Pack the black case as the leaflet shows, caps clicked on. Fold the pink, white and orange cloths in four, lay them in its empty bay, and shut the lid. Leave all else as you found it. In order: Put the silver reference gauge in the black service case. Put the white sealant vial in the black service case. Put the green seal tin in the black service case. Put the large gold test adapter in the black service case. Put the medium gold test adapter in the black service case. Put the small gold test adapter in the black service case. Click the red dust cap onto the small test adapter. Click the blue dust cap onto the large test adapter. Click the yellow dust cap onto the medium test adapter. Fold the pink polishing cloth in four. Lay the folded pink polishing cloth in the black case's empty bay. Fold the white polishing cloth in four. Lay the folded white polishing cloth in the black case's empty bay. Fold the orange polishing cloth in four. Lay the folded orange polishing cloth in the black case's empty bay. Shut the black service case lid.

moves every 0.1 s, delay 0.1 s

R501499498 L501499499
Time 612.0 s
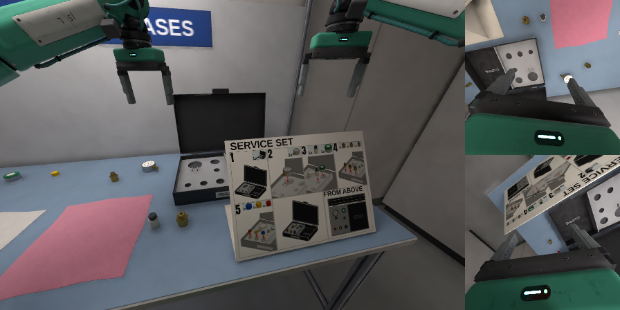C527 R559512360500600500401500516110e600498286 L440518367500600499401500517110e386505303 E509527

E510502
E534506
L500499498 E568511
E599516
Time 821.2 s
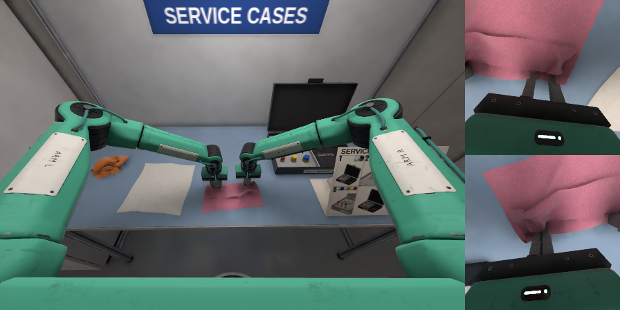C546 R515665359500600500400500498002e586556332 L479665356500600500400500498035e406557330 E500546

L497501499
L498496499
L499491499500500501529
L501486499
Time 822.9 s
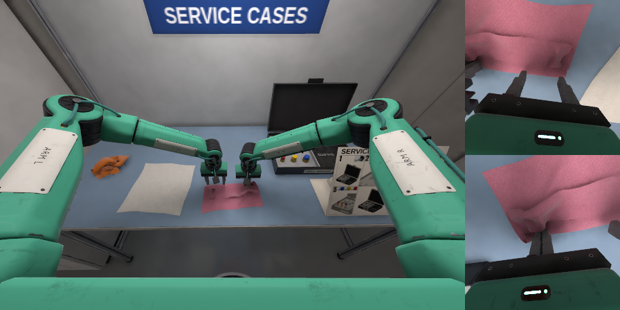C546 R515665359500600500400500498002e586556332 L479658355500600500400500498065e405553329 E500546

hold
L499502499
L498505499500500500504
L497508498
L497510498
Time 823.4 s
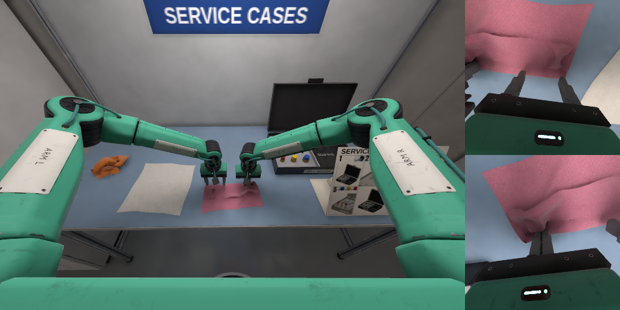C546 R515665359500600500400500498002e586556332 L478660355500600500400500498069e404554329 E500546

L498509498
L499507498
L499503499
hold
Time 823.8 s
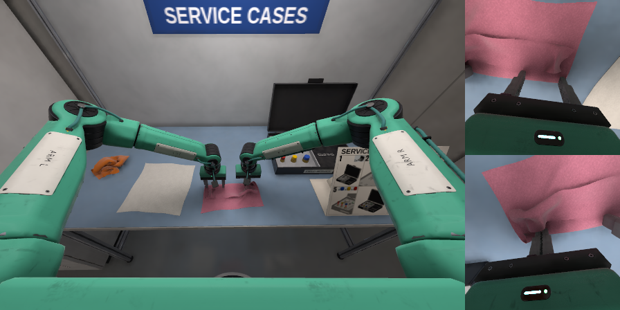C546 R515665359500600500400500498002e586556332 L478663355500600500400500498069e404556329 E500546

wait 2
L500500499
L500501499
L500503499
L500503499
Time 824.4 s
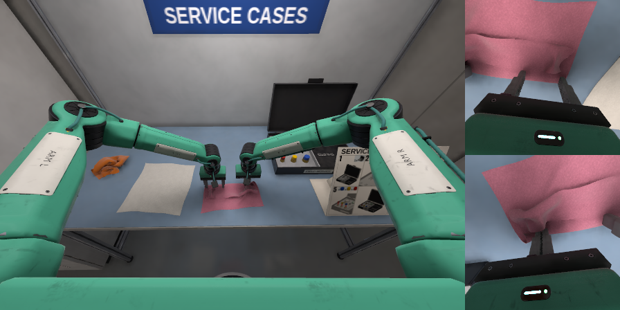C546 R515665359500600500400500498002e586556332 L477664355500600500400500498069e404556329 E500546

L500503499
L501503499
L500503499
L500503499
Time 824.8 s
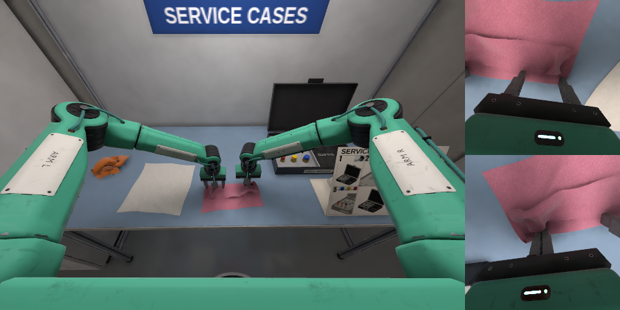C546 R515665359500600500400500498002e586556332 L478665355500600500400500498069e405557329 E500546

L500503499500500500495
hold
L500503499
hold
L500502499500500500493
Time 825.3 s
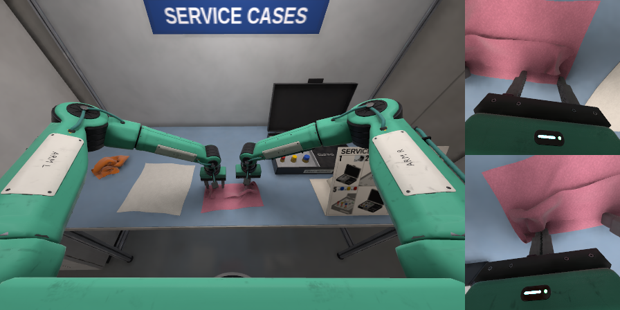C546 R515665359500600500400500498002e586556332 L478665355500600500400500498064e405557329 E500546

L501503499
hold
hold
L500502499500500500495
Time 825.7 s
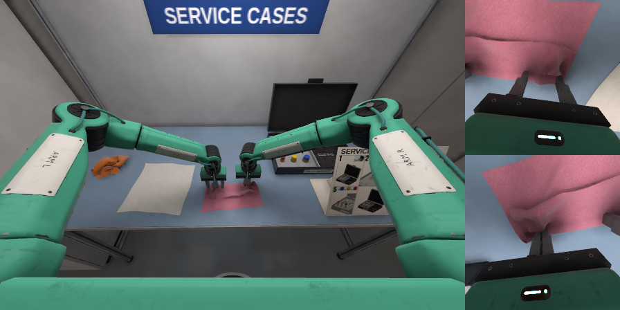C546 R515665359500600500400500498002e586556332 L478665355500600500400500498057e405557329 E500546

hold
L500503499
hold
L500503499500500500493
hold
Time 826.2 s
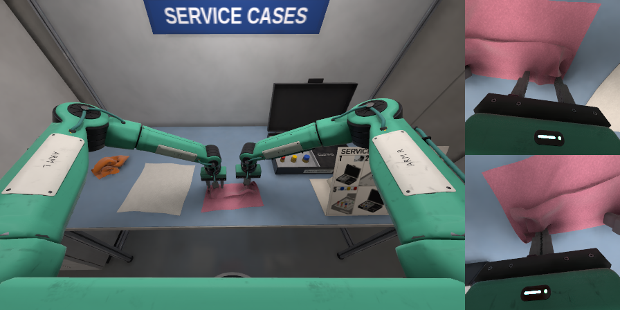C546 R515665359500600500400500498002e586556332 L478665355500600500400500498045e405558329 E500546

L500502499
hold
L500503499500500500495
hold
L500503498
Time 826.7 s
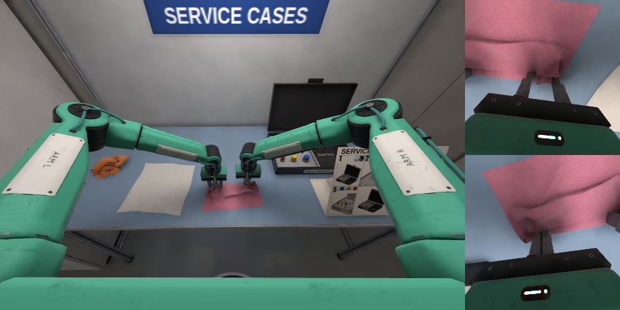C546 R515665359500600500400500498002e586556332 L479665355501600500400501498040e405558329 E500546

hold
L500503499500500500493
L501503499
hold
L501502499500500500500
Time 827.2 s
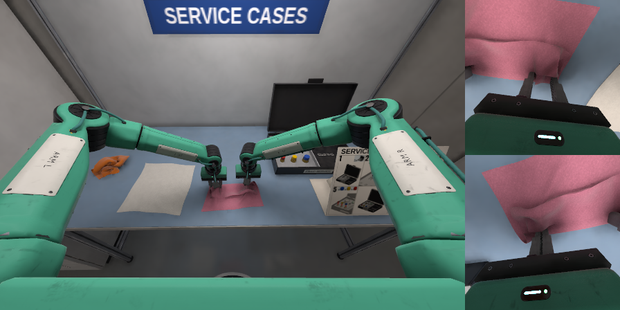C546 R515665359500600500400500498002e586556332 L479665355500600500400500498034e406558330 E500546

L501503499500500500495
hold
hold
hold
L501502498500500500493
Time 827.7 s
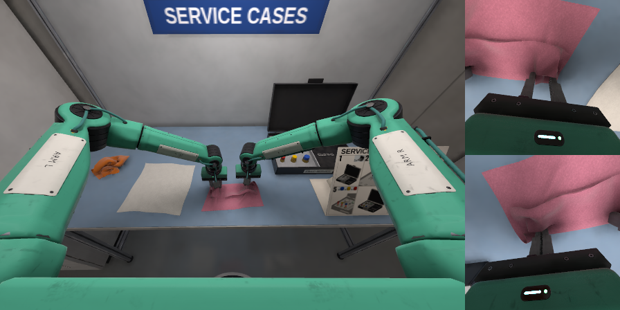C546 R515665359500600500400500498002e586556332 L479665355500600500400500498029e406558330 E500546

hold
L501503499
L500503499500500499500
L500503499500500499494
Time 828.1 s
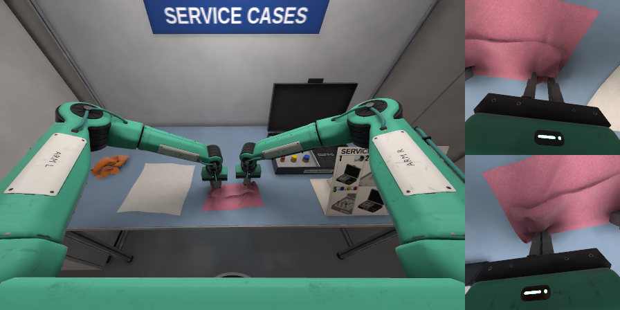C546 R515665359500600500400500498002e586556332 L479665355499600500400499498022e406558330 E500546

L501503499
hold
hold
L500503499500500500494
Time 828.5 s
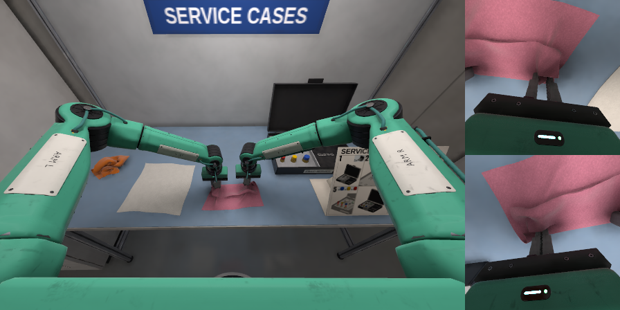C546 R515665359500600500400500498002e586556332 L479665355500600500400500498017e406558330 E500546

hold
L500502499
hold
L500503499500500500495
hold
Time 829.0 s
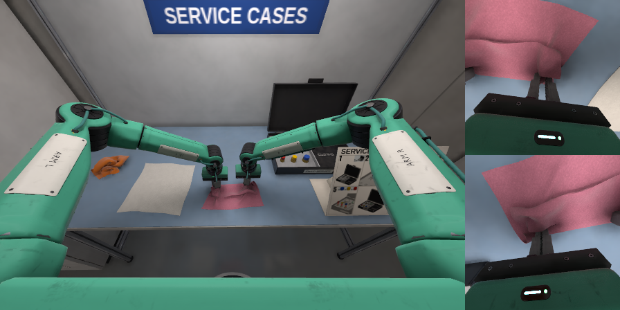C546 R515665359500600500400500498002e586556332 L480665355500600500400500498009e406558330 E500546

hold
L500503499
L500503499500500500495
L500503499500500500495
hold
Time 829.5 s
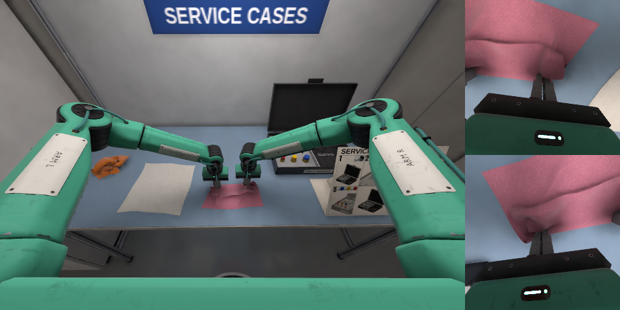C546 R515665359500600500400500498002e586556332 L480665355500600500400500498004e407558330 E500546

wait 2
L499502499500500500490
hold
L499503499
hold
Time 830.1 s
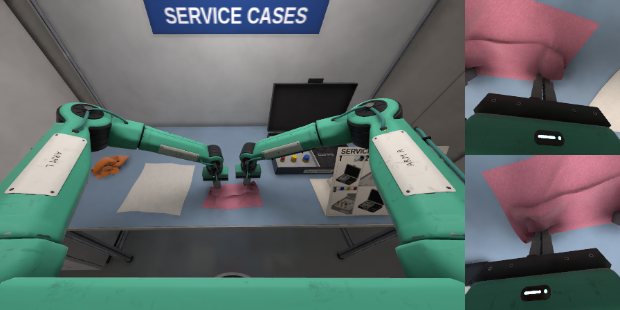C546 R515665359500600500400500498002e586556332 L480665355501600500400501498003e406558330 E500546

hold
R502499498502500500500 L499499498501500501500
R502494497504500500500 L499494497503500501500
R502485495507500499500 L499485495507500500500
R502476493510500499500e511484496 L498476492510500500500
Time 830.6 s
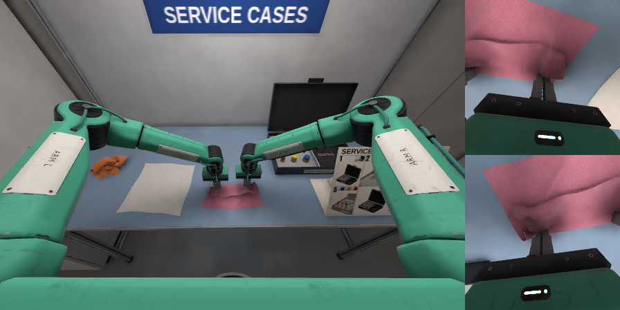C546 R515663358499600504400499498002e587554331 L480663354500600503400500498003e406556329 E500546

R502468492513500499500e517486494 L498469491513500501500
R503465492515500499500 L499465491514500502500
R503465493516500500500 L499464492515499502500
R503466493515500500500 L498466493515499501500
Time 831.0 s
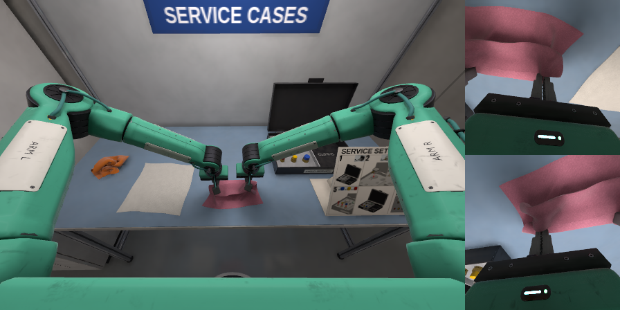C546 R515648354499596527400499497002e593544328 L480647351499597526400500498003e403543327 E500546

R502467493515500499500 L498467493515500501500
R502468493516500499500 L498468493516500501500e501480496
R502468494516501499500 L498469493516500501500
R502468494516501499500 L499469493516499501500
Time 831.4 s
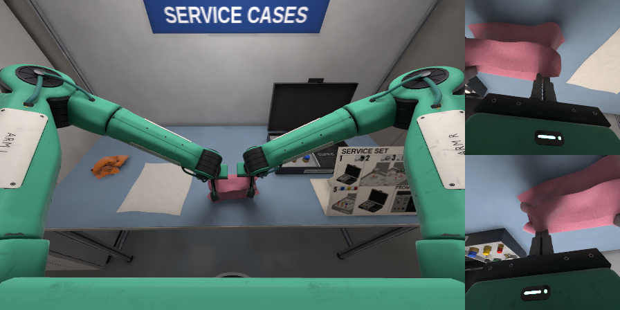C546 R516633352498588548400500497002e595536326 L480634348500588547400500498003e402535325 E500546

R502471494515500500500 L499471494514499501500
R502476495513500500500 L499475494512500501500
R502482496509501499500 L499482496509500501500
R502489497505501499500 L499489497506499501500
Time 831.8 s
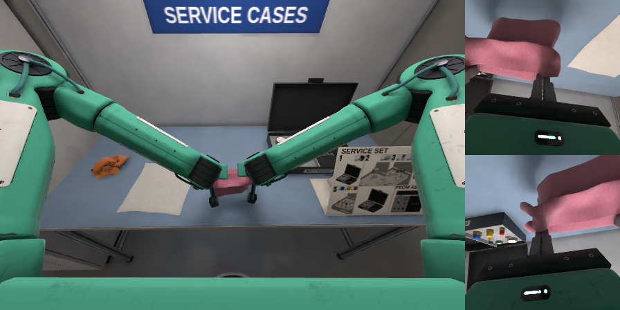C546 R516623350498578563400500497002e595531325 L480623346499578562400500498003e404530325 E500546

R502495499
L499498499
R502499499501500499500
R501499499
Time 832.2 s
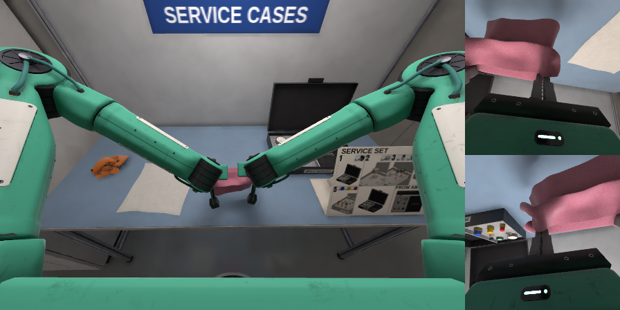C546 R516622349498576564400500497002e595531325 L480622346498577564400500498003e404530325 E500546

hold
hold
hold
hold
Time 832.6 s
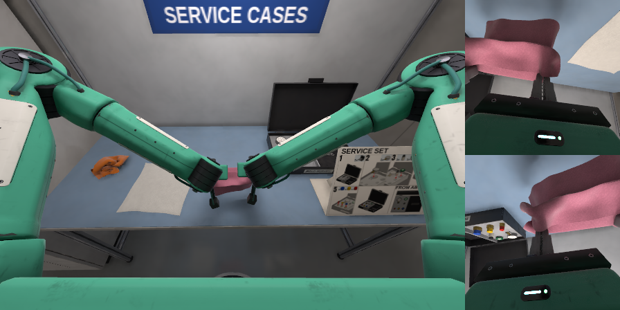C546 R516622350498576565400500497002e595531325 L480622346498577564400500498003e404530325 E500546

hold
hold
hold
hold
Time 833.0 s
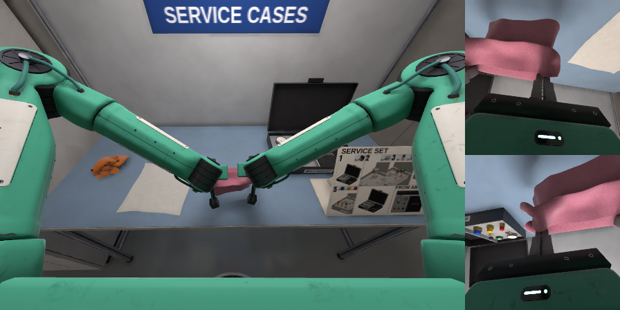C546 R516622350498576565400500497002e595531325 L480622346498577564400500498003e404530325 E500546

hold
hold
hold
hold
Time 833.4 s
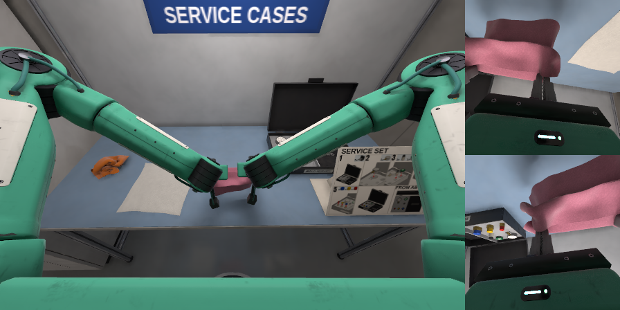C546 R516622350498576565400500497002e595531325 L480622346498577564400500498003e404530325 E500546

hold
hold
hold
R502496502502501500500 L498495501502500500500
R502492505504501500500 L498491505504500501500
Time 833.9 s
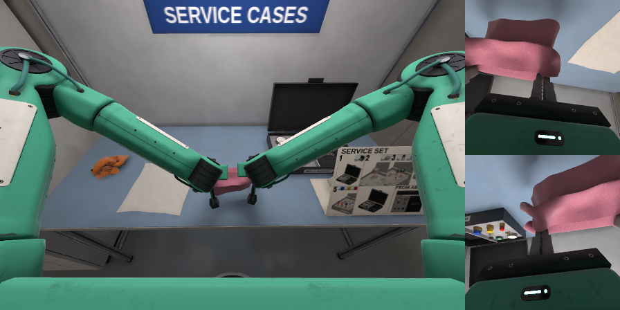C546 R516622350498576565400500497002e595531325 L480622346499576565400500498003e404529324 E500546

R501485510507500499500 L499485510507499501500
R501479515510500499500 L499479515511499501500
R501473520513501500500e497488497 L498473519513500500500e502487496
R501470522515501500500 L498470522515500500500
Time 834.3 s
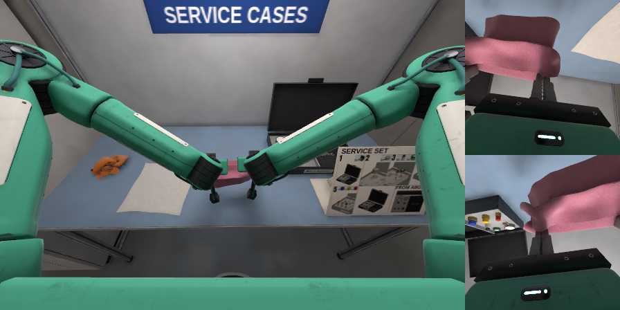C546 R516613357498566575400500497002e594527324 L480614353498566575400500498003e405525323 E500546

R501469522516501499500 L498468523516500501500
R501468523516501499500 L499468522516499501500
R501467523516500500500 L499467522516499501500
R501467523517500500500 L499467522516500501500
